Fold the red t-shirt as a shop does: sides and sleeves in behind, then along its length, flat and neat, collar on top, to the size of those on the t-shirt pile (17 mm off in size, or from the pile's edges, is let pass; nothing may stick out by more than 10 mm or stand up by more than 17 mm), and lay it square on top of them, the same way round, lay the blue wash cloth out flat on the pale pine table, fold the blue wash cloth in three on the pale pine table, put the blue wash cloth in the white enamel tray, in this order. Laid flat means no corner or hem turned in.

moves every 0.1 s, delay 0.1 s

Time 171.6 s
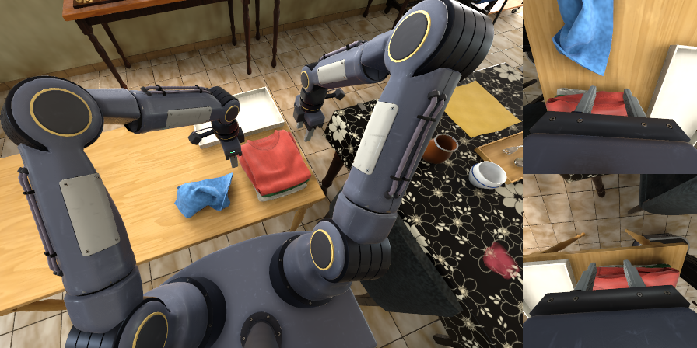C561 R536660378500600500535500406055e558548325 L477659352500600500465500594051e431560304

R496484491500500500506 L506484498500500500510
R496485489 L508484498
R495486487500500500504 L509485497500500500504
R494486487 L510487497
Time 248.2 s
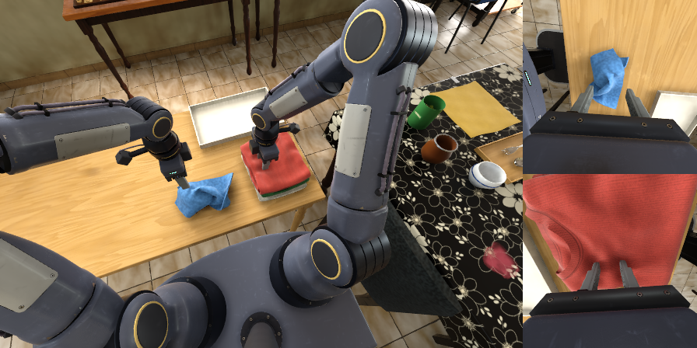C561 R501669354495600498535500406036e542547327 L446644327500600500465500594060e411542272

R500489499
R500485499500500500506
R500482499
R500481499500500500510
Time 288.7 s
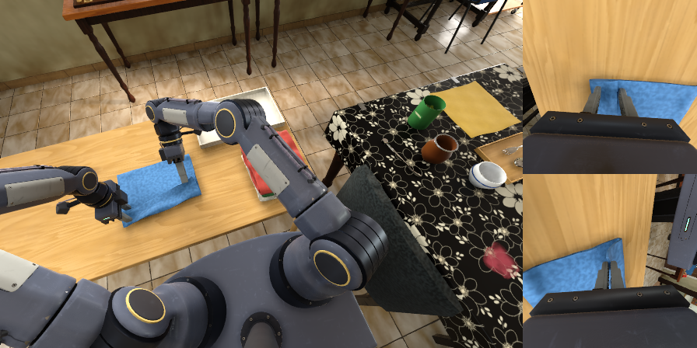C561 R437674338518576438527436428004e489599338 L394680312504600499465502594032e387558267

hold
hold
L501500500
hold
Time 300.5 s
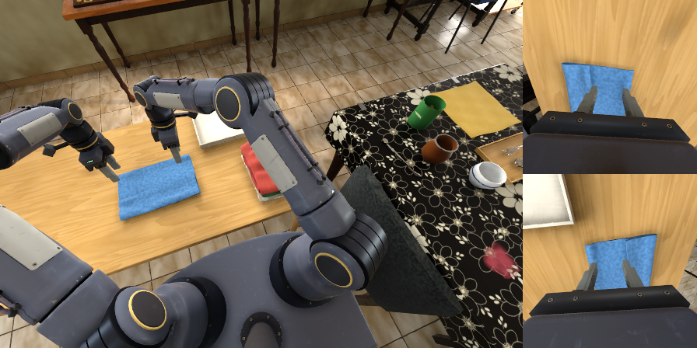C561 R431666358502598478534479408046e493580334 L384665341512598482466521592046e388570283

hold
hold
R499502503502500500500 L499501503502500501500e497504500
R498504508504500501500 L498504506504500502500
R497506511505499502500 L497506508505499502500
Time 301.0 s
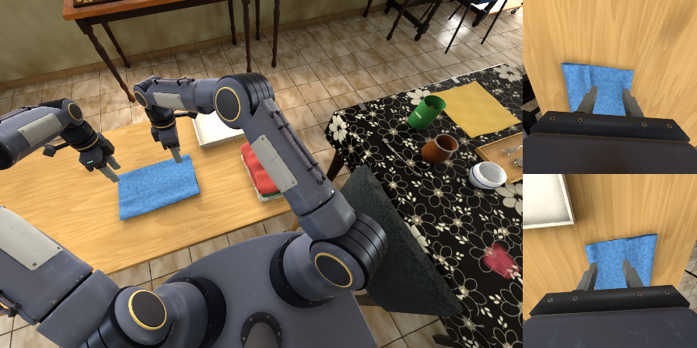C561 R430666358502598479534480408046e492580334 L384666341512598483466520592046e387570283

R497507511506499502500 L498507510505499502500
R497509512507499502500 L497508511506499503500
R497509511507499502500 L497509510507499504500
R498510509507499502500 L498509507507499504500
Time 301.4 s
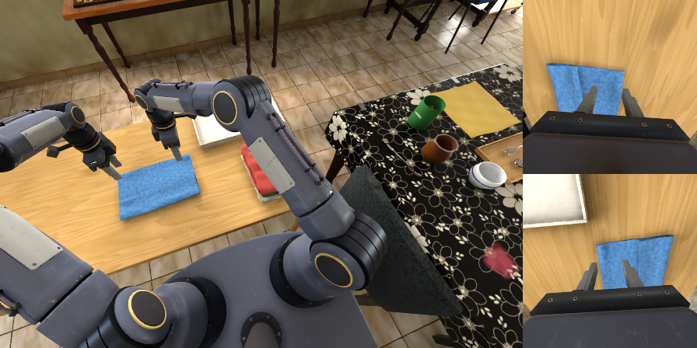C561 R428670363500599487535488407046e491582333 L382670345509599490464512593046e387572283

R499510507507499502500 L499510505507499503500
R500510503505499502500 L499510503
R501510501 L500510501502500501500
R501511500 L501510500
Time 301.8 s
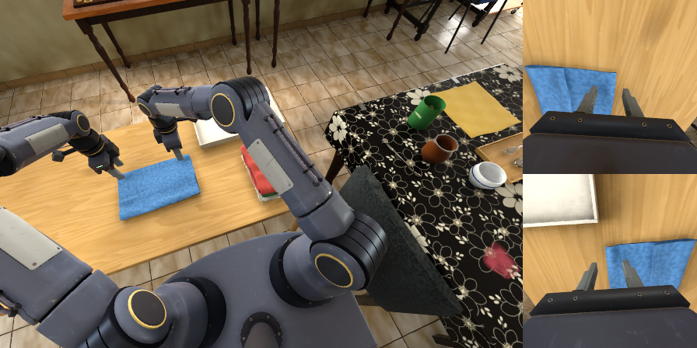C561 R427674366498600496537497407046e491582333 L381674348505600499463503593046e386572283

R501510500 L501510499
R501509499 L501509499
R501508499 L501508499
R501507499 L501507499
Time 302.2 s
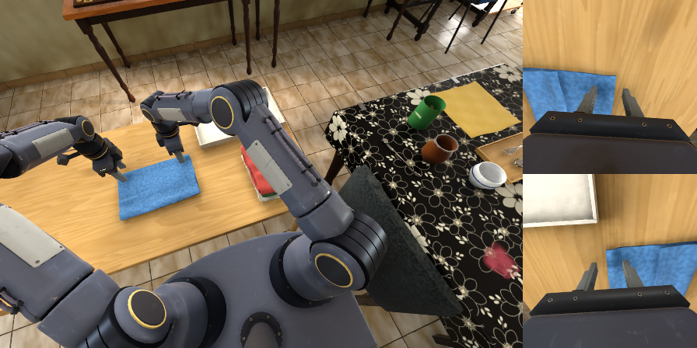C561 R427679367497600497537498407046e490584333 L381679348504600499463502593046e386574284

R501506500 L501506500
hold
hold
hold
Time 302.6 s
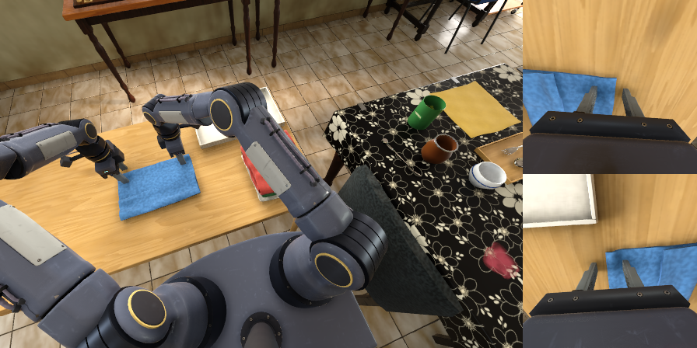C561 R427681367497600496537498407047e489586334 L381681348504600499463502593046e385576285

R502501498500500500496 L501500499500500500496
R502501497500500500492 L502500498500500500492
L502500497
R502500497500500500488 L502500497500500501489
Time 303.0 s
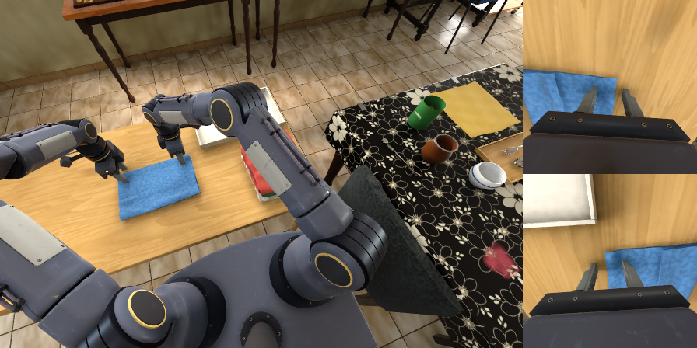C561 R427681366497600496537497407046e490586334 L381681348505600499463503593046e385576285

R502500496 L502500497
R502501497501500500496 L502500497501500500495
R502501497 L502500497
R502501497500500500496 L502500497500500500496
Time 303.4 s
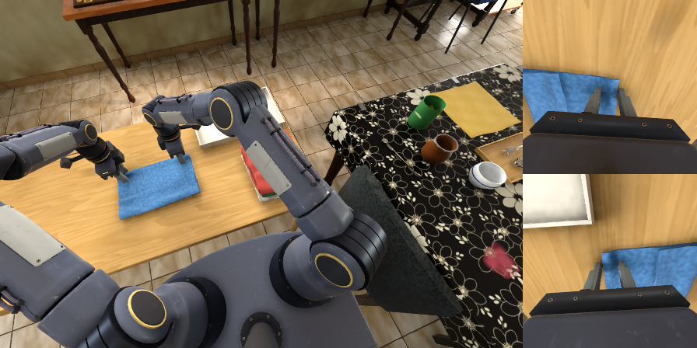C561 R428681365498600497537498407030e490585334 L382681347504600499463502593030e385575285

R502501496 L502500497
R502501496500500500496 L502500497500500500496
R503500496 L502500496
R502501497500500500497 L502500496500500500497
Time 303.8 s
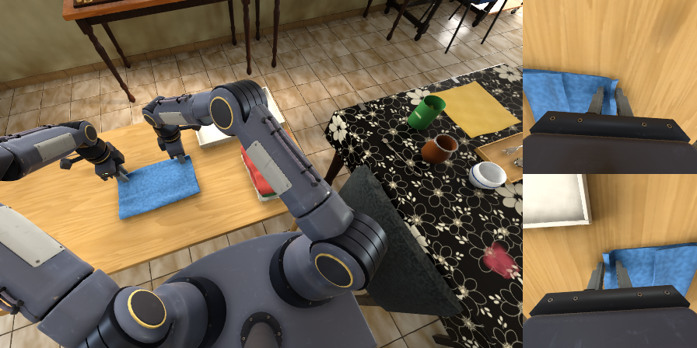C561 R428681364498600497537498407022e490584333 L382681346504600499463502593022e385574284

R502501497 L503500496
R502501497500500500496 L502500497500500500496
R503500496 L502500497
L502500497
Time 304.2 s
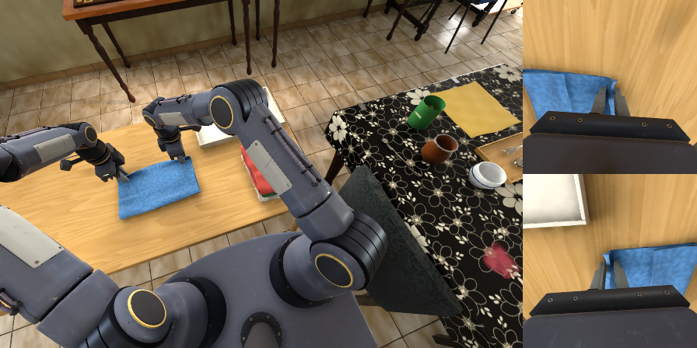C561 R428681364498600496537498407015e490583333 L382681345505600499463503593014e385574284

R502501497
hold
hold
hold
R502501498500500500496 L502500498500501501496
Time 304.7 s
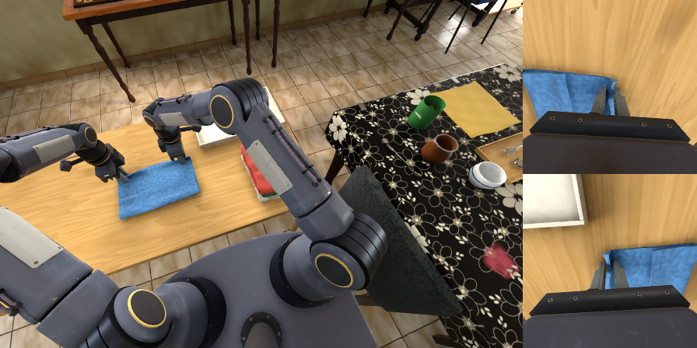C561 R429681363498600497537498407015e490583333 L383681344505600499462502593014e385573283

R502501497500500500493 L502500497500501501493
R502500496 L502500496500500500500
R503500496 L502500496
hold
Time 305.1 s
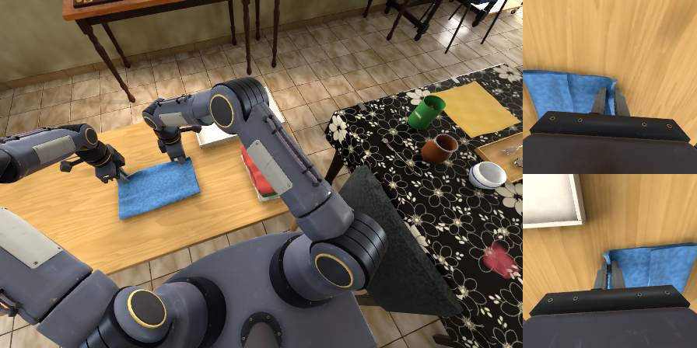C561 R429681362498600497537498407007e490582333 L383681344504600499463502593013e385573283

hold
hold
hold
hold
R501500499
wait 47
L501499499
R501499499
hold
hold
hold
R502495498501500501500 L502494499501500501500
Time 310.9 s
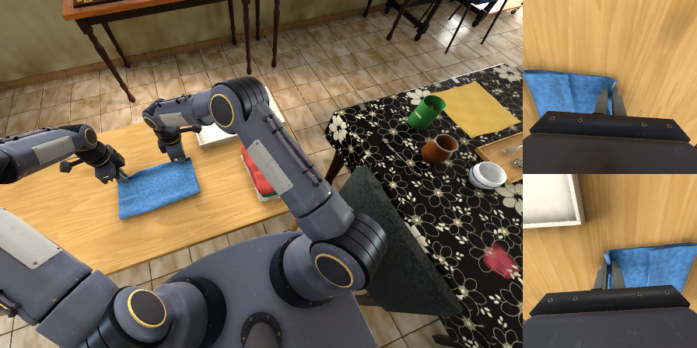C561 R429681362498600497537498407007e490582333 L383681343504600499463502593007e385573283

R502490497503500501500 L502489498502500501500
R502485497504500502500 L502486496504500502500
R502485496504500502500 L502485495504500502500
R503485496504500502500 L502485495504500502500
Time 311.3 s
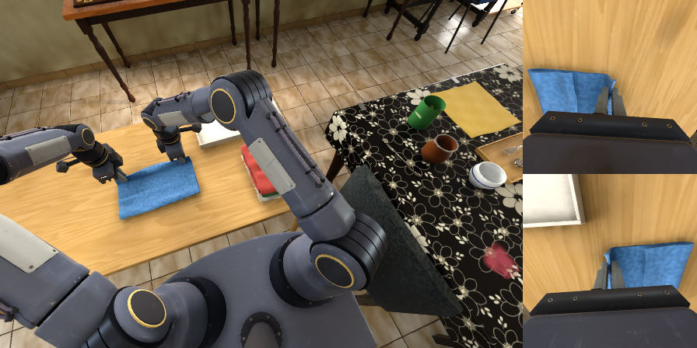C561 R429677361496600501537502407007e492577331 L383677342502600503463498593006e386569280

R503485495505500502500 L502485496505500502500
R503485495506500502500 L503486494506500502500
R503486493506500502500 L503486493506500502500
R504486492506500503500 L503486492506500502500
